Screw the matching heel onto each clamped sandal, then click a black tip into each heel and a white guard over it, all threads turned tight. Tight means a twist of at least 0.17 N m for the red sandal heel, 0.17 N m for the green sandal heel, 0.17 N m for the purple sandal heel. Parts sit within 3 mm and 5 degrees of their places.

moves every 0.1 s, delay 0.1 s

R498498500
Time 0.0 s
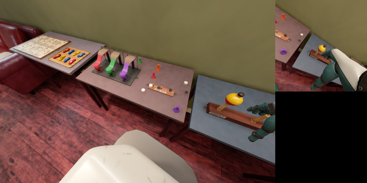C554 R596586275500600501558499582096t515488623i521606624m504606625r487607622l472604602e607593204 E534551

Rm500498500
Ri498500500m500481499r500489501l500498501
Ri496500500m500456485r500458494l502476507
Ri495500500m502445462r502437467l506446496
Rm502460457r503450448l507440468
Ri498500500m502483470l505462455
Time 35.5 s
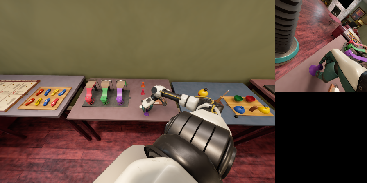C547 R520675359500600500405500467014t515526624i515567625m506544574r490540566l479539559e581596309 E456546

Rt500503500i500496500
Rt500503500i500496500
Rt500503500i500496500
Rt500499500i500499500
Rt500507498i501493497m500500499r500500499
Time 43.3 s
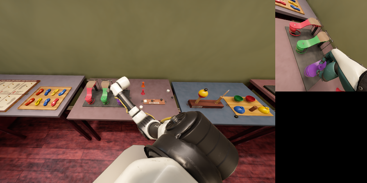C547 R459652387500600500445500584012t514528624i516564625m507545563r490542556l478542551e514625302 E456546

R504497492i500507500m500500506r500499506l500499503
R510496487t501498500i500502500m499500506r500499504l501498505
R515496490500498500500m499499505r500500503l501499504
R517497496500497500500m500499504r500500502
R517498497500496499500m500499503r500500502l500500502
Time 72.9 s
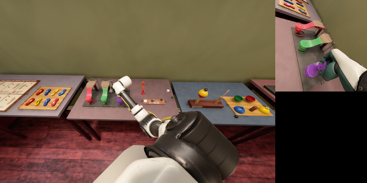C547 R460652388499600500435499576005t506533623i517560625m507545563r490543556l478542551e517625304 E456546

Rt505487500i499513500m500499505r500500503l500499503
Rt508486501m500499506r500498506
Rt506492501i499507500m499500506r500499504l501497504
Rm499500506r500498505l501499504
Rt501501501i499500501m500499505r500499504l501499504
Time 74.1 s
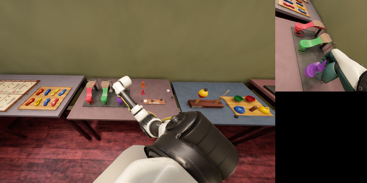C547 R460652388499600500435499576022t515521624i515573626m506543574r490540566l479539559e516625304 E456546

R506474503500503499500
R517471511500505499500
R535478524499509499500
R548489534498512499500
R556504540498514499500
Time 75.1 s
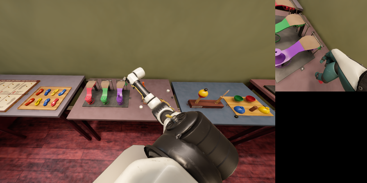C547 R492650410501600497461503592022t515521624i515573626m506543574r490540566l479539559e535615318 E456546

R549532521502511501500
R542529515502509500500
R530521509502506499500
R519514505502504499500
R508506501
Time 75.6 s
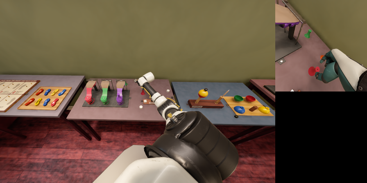C547 R514665420500600499477501597022t515521624i515573626m506543574r490540566l479539559e542612319 E456546

hold
hold
hold
R500498499
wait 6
R499499498
R499500498
hold
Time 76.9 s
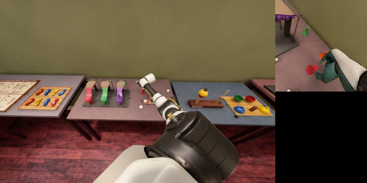C547 R516667421500600500479500598022t515521624i515573626m506543574r490540566l479539559e542612319 E456546

hold
hold
R499502499
R498506500
R498512500
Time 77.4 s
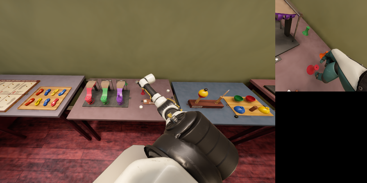C547 R516668421500600500479500598022t515521624i515573626m506543574r490540566l479539559e541612319 E456546

R498514500
R499514499
R499510499
R500505498
hold
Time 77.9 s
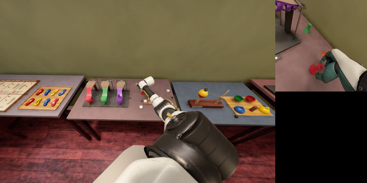C547 R515675422500600500479500598022t515521624i515573626m506543574r490540566l479539559e537613320 E456546

hold
Rt500505500i500493500
R500498499
Rt500505500i500493500
Rt500504500i500493500
Rt500504500i500493500
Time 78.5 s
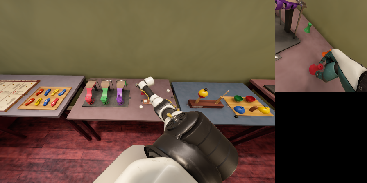C547 R515675422500600500479500598014t515526624i515566626m506543574r490540566l479539559e537613320 E456546

Rt500504500i501493499
Rt500502500i501494499
Rt500507498i501491497r500500499
Rt501515496i502485495m500500497r500500497l501500498
Rt502521493i504480492
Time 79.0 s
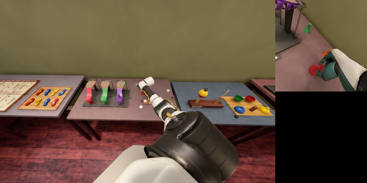C547 R515675422500600500479500598008t515528625i516560626m506544574r490540566l479539559e537613320 E456546

Rm500500497r500500497l501500497
Rt502520493i503480492m500500497r500500497
Rm500500497r500500497l501500497
Rt502519494m500500497r500500497
hold
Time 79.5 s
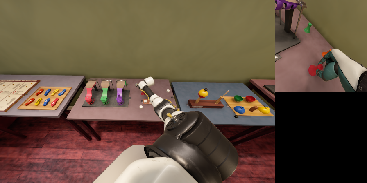C547 R515675422500600500479500598006t515531624i518559626m506544568r490540561l479539555e537613320 E456546

Rm500500497r500501497l500500498
R500497498
R500492498t503519494m500500497l500501498
R499485498500499500500r499501498
R494474495500495500500
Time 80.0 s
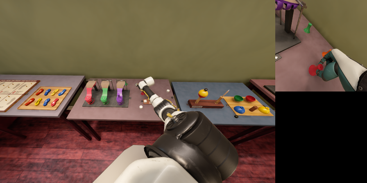C547 R515674422500600500479500598006t516530624i517559626m506544564r490541558l479540552e538613320 E456546

R487465490499490500500m500501499l500501499
R476457484498483500500
R468452479498478500500m500501499r500502499
R461450475497472500500l500501500
R458451473497469500500
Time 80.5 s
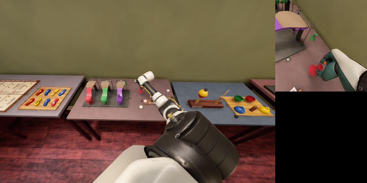C547 R506657416501600499457502590006t517530624i517559626m506545563r490543556l479541551e545611320 E456546

R456453473496467500500
R457457473497467499500
R457459472497467499500
R456461471497467500500
R453461469496467500500
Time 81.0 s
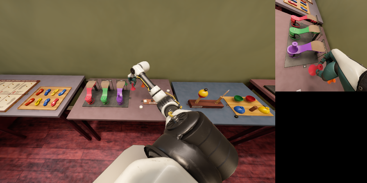C547 R488639405504600496420506560007t517530624i517559626m506545563r490543556l478542551e540608324 E456546

R451463469496468500500
R449466467496470499500
R450469467497472500500
R456476469498477500500
R464483474498483500500
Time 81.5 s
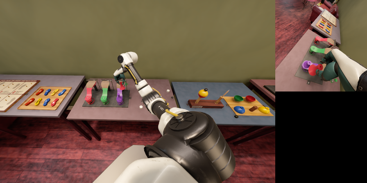C547 R463622389508599493401509509007t517530624i517559626m506545563r490543556l478542551e514603328 E456546

R475491481499490499500
R484496488499494500500
R492498493
hold
hold
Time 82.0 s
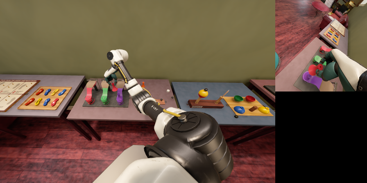C547 R454619383509599493401509495007t517530624i517559626m506545563r490543556l478542551e506602327 E456546

hold
B502500502
B508498507
B517496515
R498500501 B526493523
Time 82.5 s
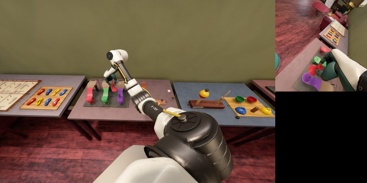C547 R453618384509599493400508495007t517530624i517559626m506545563r490543556l478542551e505602329 E456546

B533492529
Rt503520493 B539491534
B543490538
B546489540
B545490539
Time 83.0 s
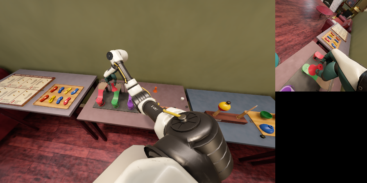C547 R453619383509599493401509495006t518531624i517559626m506545563r490543556l478542551e506602327 E456546

B542491537
B538492534
Rt500519494 B532492529
B524494522
B516496514
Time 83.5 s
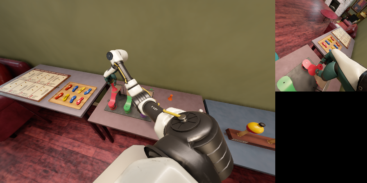C547 R454619382509599493401509495006t519531624i517559626m506545563r490543556l478542551e508602324 E456546

hold
hold
hold
hold
hold
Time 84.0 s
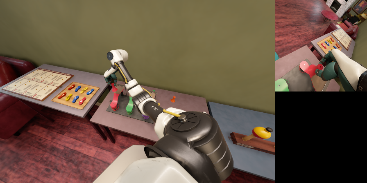C547 R454618383509599493401509495006t518531624i517559626m506545563r490543556l478542551e506602328 E456546

hold
hold
hold
hold
hold
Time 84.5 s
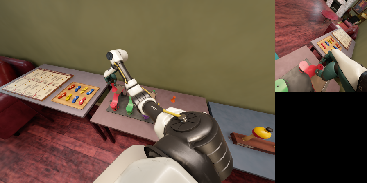C547 R453619383509599493401509495006t518531624i517559626m506545563r490543556l478542551e506602327 E456546

hold
R498502497500498500500
R495507496501495501500
R491515492501490502500t499519494
R488523488502486503500
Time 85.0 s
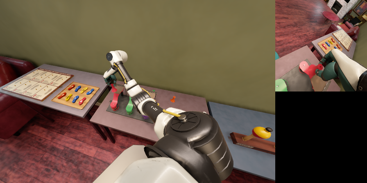C547 R452621382509599494401508491006t518531624i517559626m506545563r490543556l478542551e506602326 E456546

R485532483502482504500
R482538480503479505500
R483537481503480505500
R485532483502483505500
R490522488501489504500
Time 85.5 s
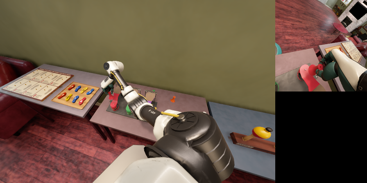C547 R445637375503600499408503462006t517531624i517559626m506545563r490543556l478542551e502607321 E456546

R494514492501494503500
R498506495
hold
R500498498500500500500
hold
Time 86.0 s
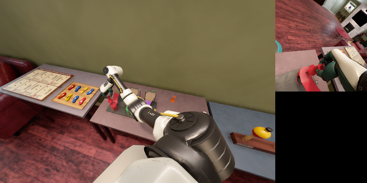C547 R442643373500600500411500455006t517531624i517559626m506545563r490543556l478542551e501609319 E456546

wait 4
R505499497
R510501496
R514506495
R514508496
R510510496
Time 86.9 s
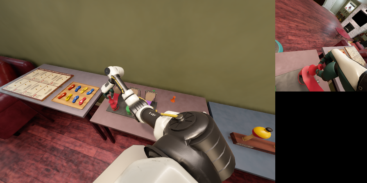C547 R446645372500600500411500455006t517531624i517559626m506545563r490543556l478542551e505611318 E456546

R505509497
R501508498
R500507499
R500507499
R500507498
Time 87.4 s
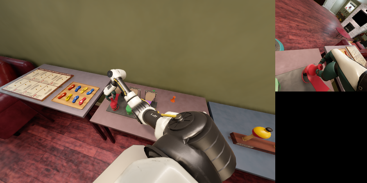C547 R448650372500600500411500455006t517531624i517559626m506545563r490543556l478542551e506613317 E456546

R500504498
hold
hold
hold
R500498499500522499500
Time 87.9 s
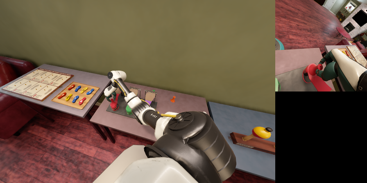C547 R448652371500600500411500455007t517530624i517559626m506545563r490543556l478542551e506613317 E456546

R500498500500544499500
R500498499500559500500
R500498499501559501500t502520493
R500497499501547501500
R499496499501532500500
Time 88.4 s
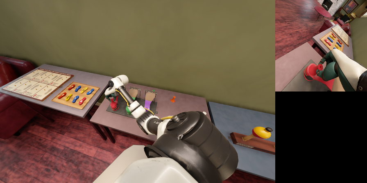C547 R448652372500600500402500517007t516530624i518559626m506545563r490543556l478542551e513623305 E456546

R499496499500516500500
hold
hold
hold
R499497499t502511497i500490497
